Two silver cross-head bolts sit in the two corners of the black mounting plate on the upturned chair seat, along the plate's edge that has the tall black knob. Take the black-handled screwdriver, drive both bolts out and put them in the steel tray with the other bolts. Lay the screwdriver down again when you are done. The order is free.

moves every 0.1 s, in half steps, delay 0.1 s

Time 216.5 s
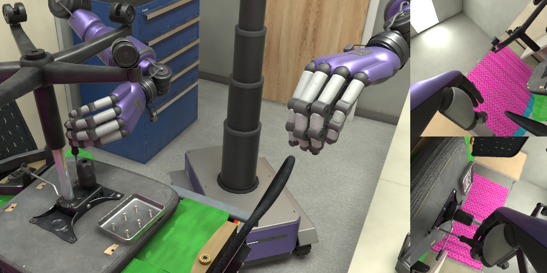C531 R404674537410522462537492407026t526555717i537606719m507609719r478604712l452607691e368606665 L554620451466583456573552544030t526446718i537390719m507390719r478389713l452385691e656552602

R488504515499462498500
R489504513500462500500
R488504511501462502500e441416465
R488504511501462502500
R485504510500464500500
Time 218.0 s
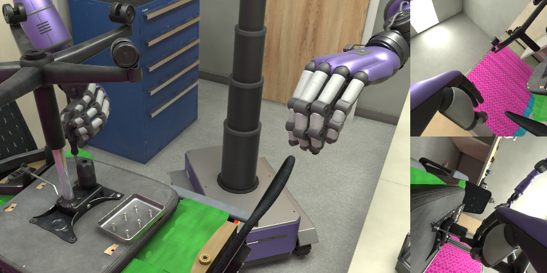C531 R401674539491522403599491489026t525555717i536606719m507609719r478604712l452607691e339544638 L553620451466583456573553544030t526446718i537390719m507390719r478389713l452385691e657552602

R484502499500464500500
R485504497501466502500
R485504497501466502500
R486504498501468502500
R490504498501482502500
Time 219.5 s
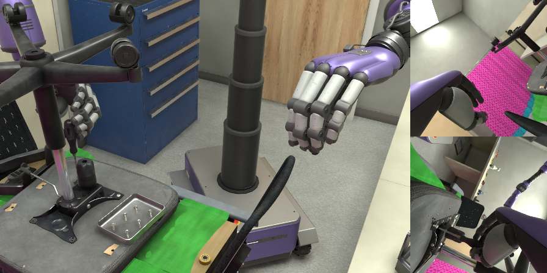C531 R400672538508523403599492507026t527555717i537606719m507609719r478604712l452607691e339539633 L553620451466583456573552544030t526446718i537390719m507390719r478389713l452385691e656552602

R513498507499536498500
R513498504499536498500
R513496504500536500500
R514496502500536500500
R514496502499534498500
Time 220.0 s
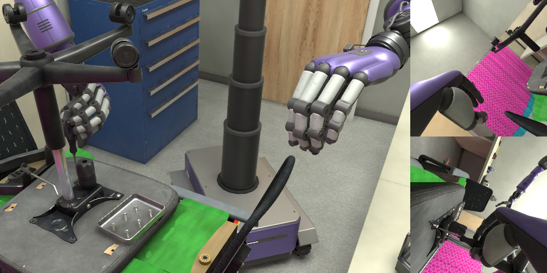C531 R401672538473522406595492471026t527555717i537606719m507609719r478604712l452607691e339546639 L553620451466583456573553544030t526446718i537390719m507390719r478389713l452385691e656552602

R514498502499534498500
R513496500499534498500
R512496498499534498500
R512496496499534498500
R512498496499536498500
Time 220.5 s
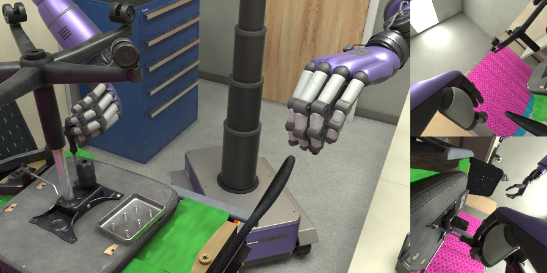C531 R402672538442522421579492440026t527555717i537606719m507609719r478603712l452607691e342564652 L553620451466583456573553544030t526446718i537390719m507390719r478389713l452385691e657552602

R512496494499536498500
R511496494499534498500
R510494493499534498500
R510498493499534498500
R509498491499536498500e576606503
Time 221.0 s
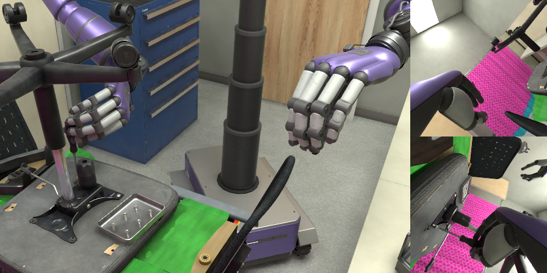C531 R403672538419522446554492416026t527555717i537606719m507609719r478603712l452607691e355590662 L553620451466583456573553544030t526446718i537390719m507390719r478389713l452385691e657552602

R507496492497536499500
R509496491497536499500
R507500492499532498500
R504502495499520498500
R502504499
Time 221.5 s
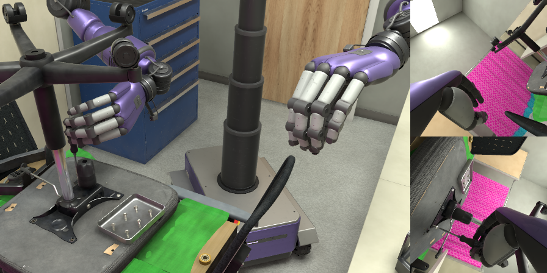C531 R403672537406522473525491404026t527555717i537606719m507609719r478603712l452607691e374612662 L553620451466583456573553544030t526446718i537390719m507390719r478389713l452385691e657552602

R500504504500498500500
hold
hold
hold
R499502503
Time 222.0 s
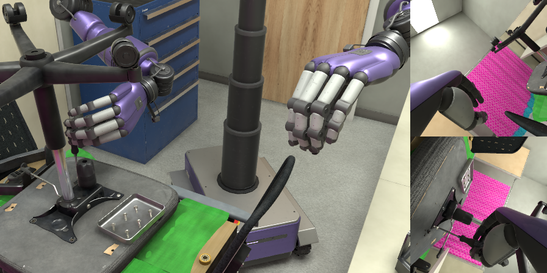C531 R403673537406522473526491404026t527555717i537606719m507609719r478603712l452607691e374612663 L553620451466583456573552544030t526446718i537390719m507390719r478389713l452385691e656552602

R497506504
hold
hold
hold
hold
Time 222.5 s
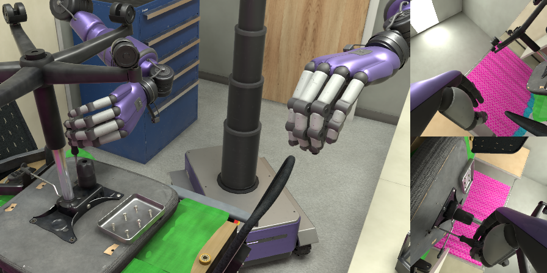C531 R403673537407522473526491404026t526555717i537606719m507609719r478604712l452607691e374612663 L553620451466583456573553544030t526446718i537390719m507390719r478389713l452385691e656552602

hold
hold
R497502506500484500500
R495504512500468500500
R490504516497460499500e426422488
R488504515499460498500e431418479
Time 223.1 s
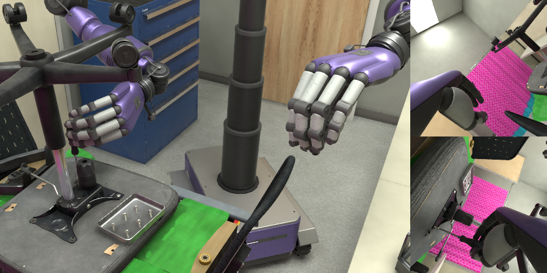C531 R403673537412522459540491409026t526555717i537606719m507609719r478604712l452607691e363600664 L553620451466583456573553544030t526446718i537390719m507390719r478389713l452385691e656552602

R489504513500462500500e439418473
R488504511500464500500
R488504511500464500500
R486504512501464502500
R485504510501464502500
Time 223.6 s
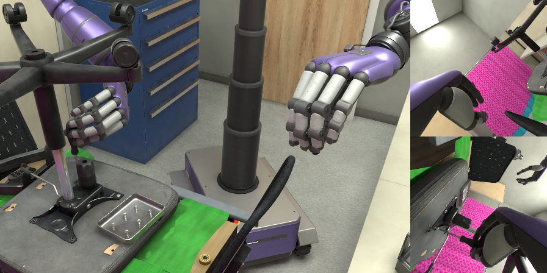C531 R403674538432522430570491429026t526555717i537606719m507609719r478604712l452607691e346574657 L553620451466583456573553544030t526446718i537390719m507390719r478389713l452385691e656552602

R487504509500464500500
R486504507502464499500
R483504506501466502500
R483504506501466502500
R485504506501464502500
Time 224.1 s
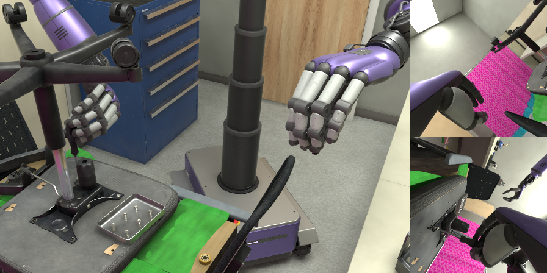C531 R402674538461522411590490458026t526555717i537606719m507609719r478604712l452607691e339553645 L553620451466583456573553544030t526446718i537390719m507390719r478389713l452385691e656552602

R484504504501464502500
R483504502500466500500
R484504499500466500500
R484504499499466503500
R484504499499466503500
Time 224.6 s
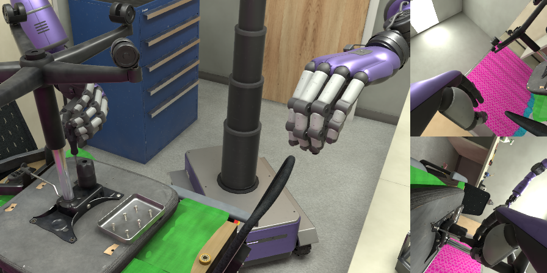C531 R401674538495522403599490493026t526555717i537606719m507609719r478604712l452607691e339543636 L553620451466583456573553544030t526446718i537390719m507390719r478389713l452385691e657552602

R486502498501466502500
R486502498501464502500
R486504498501468502500
R490504498500482500500
R496504500500496500500
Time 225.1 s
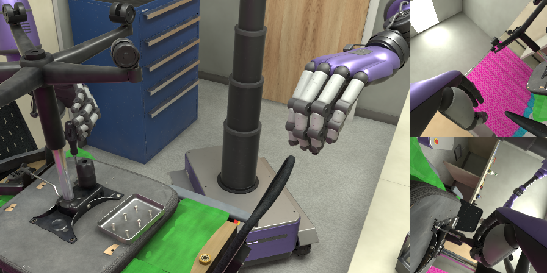C531 R400674538527522406596491526026t526555717i536606719m507609719r478604712l452607691e340543633 L553620451466583456573553544030t526446718i537390719m507390719r478389713l452385691e657552602

hold
hold
hold
R500494504
R500484504499502503500
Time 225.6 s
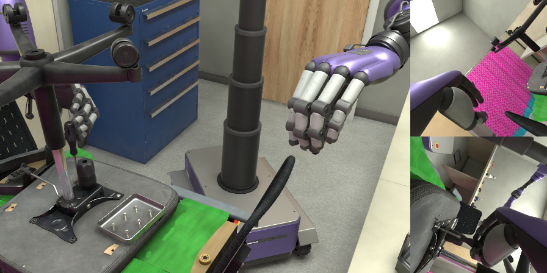C531 R400673538527523406596490526026t526555717i536606719m507609719r478604712l452607691e339542633 L553620451466583456573553544030t526446718i537390719m507390719r478389713l452385691e656552602

R506484503498516501500
R512490505499530498500
R514496509500536500500
R514496509498536501500
R513498507499536498500
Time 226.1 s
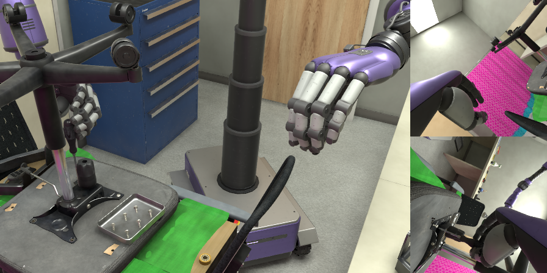C531 R400671538505523403600492503026t527555717i537606719m507609719r478603712l452607691e339539633 L553620451466583456573553544030t526446718i537390719m507390719r478389713l452385691e656552602

R514500506499536498500
R515496503499536498500
R515496503499536498500
R513498503499534498500
R513498503499534498500
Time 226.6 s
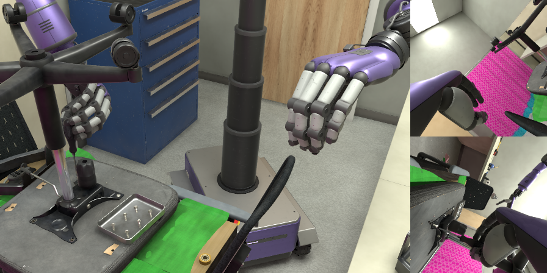C531 R401671538470522407594492467026t527555717i537606719m507609719r478603712l452607691e339548641 L553620451466583456573552544030t526446718i537390719m507390719r478389713l452385691e656552602

R512498501499534498500
R513496500499534498500
R514496497499534498500
R513496495499536498500
R511498494499536498500
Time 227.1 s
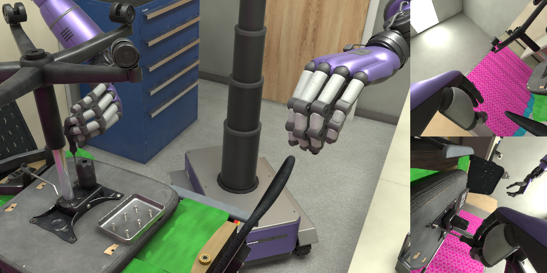C531 R402671538440522423577492437026t527555717i537606719m507609719r478603712l452607691e344569653 L553620451466583456573553544030t526446718i537390719m507390719r478389713l452385691e656552602

R511498494499534498500
R511496494499534498500
R510496493499534498500
R510498493499534498500e573604503
R510498493499536498500e580604494
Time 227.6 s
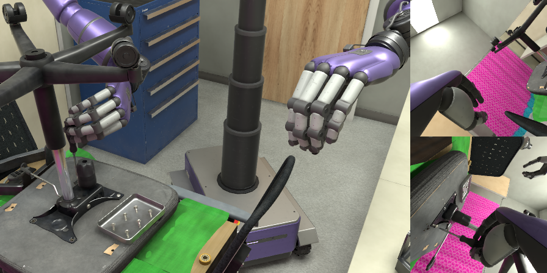C531 R402671538417522449551492414026t527555717i537606719m507609719r478603712l452607691e358594661 L553620451466583456573553544030t526446718i537390719m507390719r478389713l452385691e657552602

R509498491499536498500e588602488
R507498492499532498500e587590482
R504502495500520500500e560558480
R503504501
R499502503
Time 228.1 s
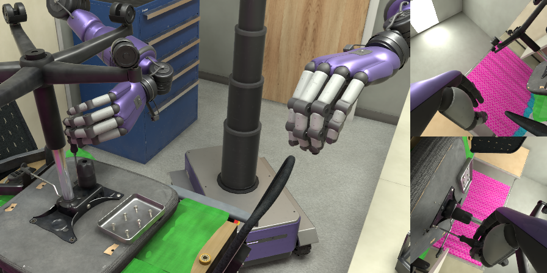C531 R403672537406523474525492403026t527555717i537606719m507609719r478603712l452607691e374611660 L553620451466583456573553544030t526446718i537390719m507390719r478389713l452385691e657552602

R497500504497496499500
R499500503
hold
hold
hold
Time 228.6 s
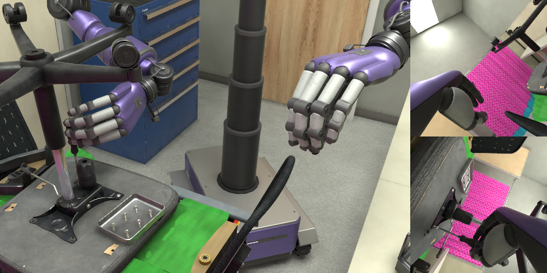C531 R403672537407522472526491404026t527555717i537606719m507609719r478603712l452607691e373610661 L553620451466583456573553544030t526446718i537390719m507390719r478389713l452385691e656552602

hold
R500498504
R500502504
R500506504
hold
R499500503
hold
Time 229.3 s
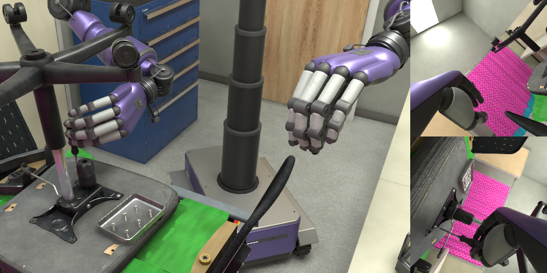C531 R403673537407522472526491404026t527555717i537606719m507609719r478603712l452607691e373611661 L553620451466583456573553544030t526446718i537390719m507390719r478389713l452385691e656552602

hold
R497502506500486500500
R492504511500470500500
R490504516500460500500
R488502515500460500500
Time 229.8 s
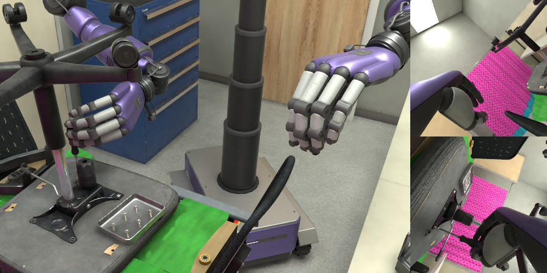C531 R403673538411522460540491409026t526555717i537606719m507609719r478604712l452607691e362599662 L553620451466583456573553544030t526446718i537390719m507390719r478389713l452385691e656552602

R489502513500462500500
R488504511500462500500
R488504511500464500500e453418461
R486504512500464500500
R485504510501464502500
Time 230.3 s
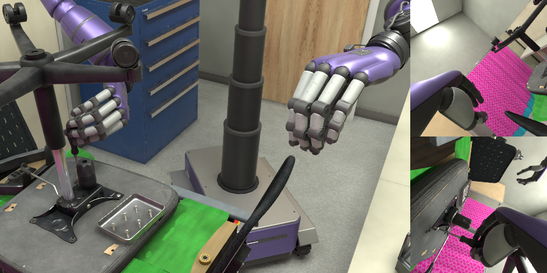C531 R403673538432523430570490429026t526555717i537606719m507609719r478604712l452607691e346573655 L553620451466583456573553544030t526446718i537390719m507390719r478389713l452385691e656552602

R484504508501464502500
R484502508501464502500
R483504506501466502500
R482504505501466502500
R484502504500466500500
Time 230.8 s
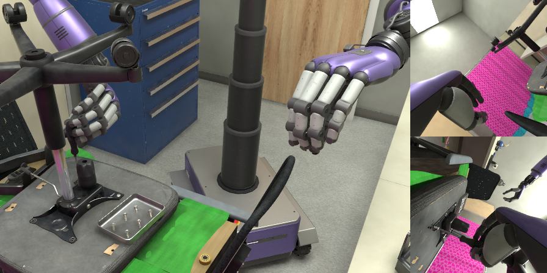C531 R402673539461522411590491458026t526555717i536606719m507609719r478604712l452607691e340552644 L553620451466583456573553544030t526446718i537390719m507390719r478389713l452385691e656552602

R484502504500464500500
R483504502501464502500
R484504499501466502500
R484502499501466502500
R484502499501466502500
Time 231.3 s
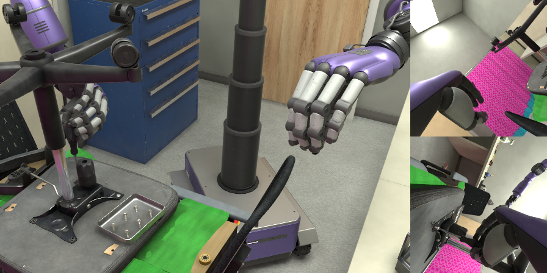C531 R401673539495522403599490492026t526555717i537606719m507609719r478604712l452607691e339542635 L553620451466583456573553544030t526446718i537390719m507390719r478389713l452385691e656552602

R484504499499464503500
R486504498498464501500
R487504497500468500500
R492504497501482502500
hold
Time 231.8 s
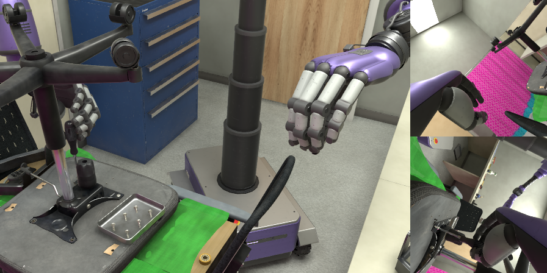C531 R400673538527522406596490526026t526555717i536606719m507609719r478604712l452607691e340543633 L553620451466583456573553544030t526446718i537390719m507390719r478389713l452385691e656552602

hold
hold
R497492504
R497484504500502500500
R505484504500516500500
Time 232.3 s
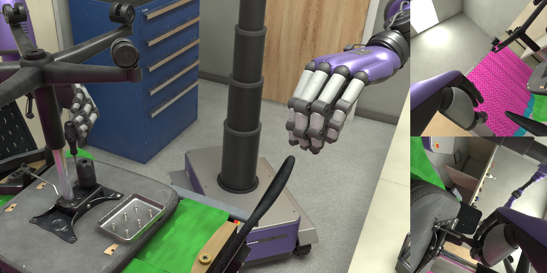C531 R399673538526523406596491525026t527555717i537606719m507609719r478603712l452607691e339540632 L553620451466583456573553544030t526446718i537390719m507390719r478389713l452385691e656552602

R513490507498530501500
R516496510498536501500
R514498509497538499500
R513498507499536498500
R513496504499536498500
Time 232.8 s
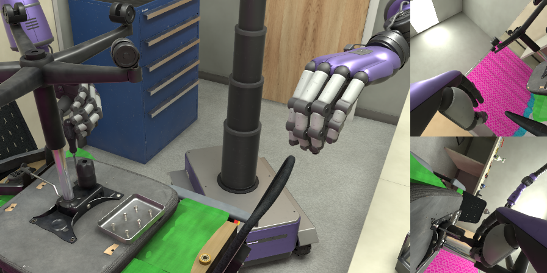C531 R400672538497523403600492495026t527555717i537606719m507609719r478603712l452607691e339540634 L553620451466583456573553544030t526446718i537390719m507390719r478389713l452385691e656552602

R515496503499534498500
R513498504500534500500
R513496503500534500500
R513496500499536498500
R513498500499536498500
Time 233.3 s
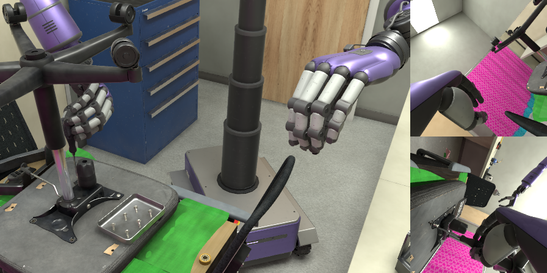C531 R401671538464523410592492461026t527555717i537606719m507609719r478603712l452607691e339551642 L553620451466583456573553544030t526446718i537390719m507390719r478389713l452385691e656552602

R513496500499534498500
R513496500499534498500
R512496496499534498500
R512498496499534498500
R511496494497534499500
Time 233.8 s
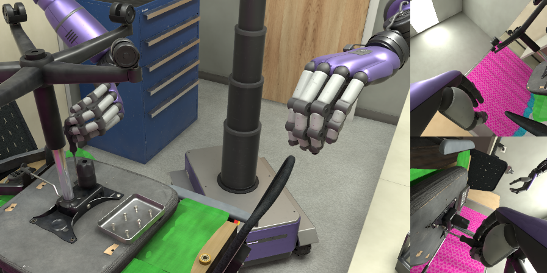C531 R402671538434523428572492431026t527555717i537606719m507609719r478603712l452607691e346572654 L553620451466583456573552544030t526446718i537390719m507390719r478389713l452385691e656552602

R511498494499536498500
R510496493499536498500
R509496491499534498500
R509498491497534499500
R507498492498536501500e585600485
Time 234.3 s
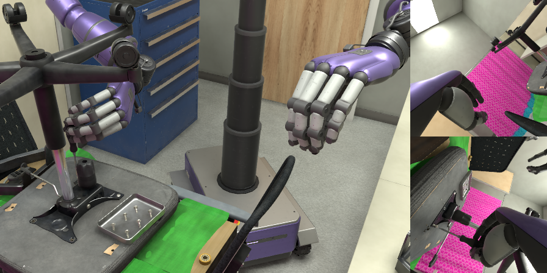C531 R402671538414523455544492411026t527555717i537606719m507609719r478603712l452607691e362599661 L553620451466583456573553544030t526446718i537390719m507390719r478389713l452385691e657552602

R508498494500532500500
R506500495499520498500
R502504499
hold
R497500504
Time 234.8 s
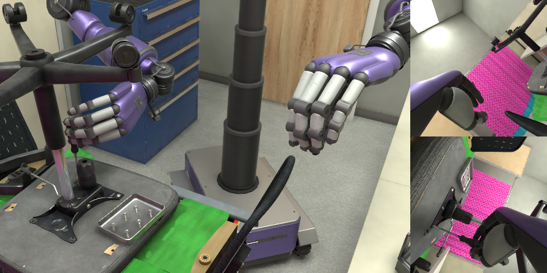C531 R403672537406523474525491403026t527555717i537606719m507609719r478603712l452607691e373610659 L553620451466583456573553544030t526446718i537390719m507390719r478389713l452385691e656552602

hold
R499498503500498500500
R499500503
R499504503t502528491
R499506503
